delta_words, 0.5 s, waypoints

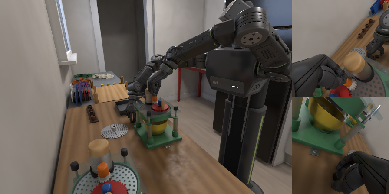R -93 466 889, -1 100 0, -18 0 -98, 29, tips 13 19 104, 20 60 106, 5 60 105, -9 35 52, -18 33 46. L 32 255 749, -1 100 0, 99 1 16, 0, tips 12 -34 105, 20 -40 105, 5 -40 104, -9 -36 47, -18 -35 43. Base. Camera 480, -2 34 94, 100 5 0

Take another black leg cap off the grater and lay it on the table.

R up 84 near 3 tipaway 0 open 1t500500500i500500500m500500500r501499503l501500502 L right 10 up 24 near 6 tipaway 0 open 30t500516500i500478500m500479502r500501508l501502507 B500500500
